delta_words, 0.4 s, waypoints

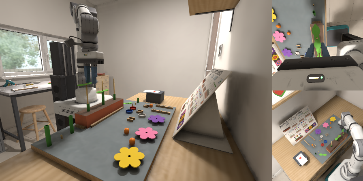R -196 76 541, -1 100 -3, -90 0 43, 25. Camera 281, 0 21 98, 100 -2 0

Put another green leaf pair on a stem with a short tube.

R right 1 down 22 close 4
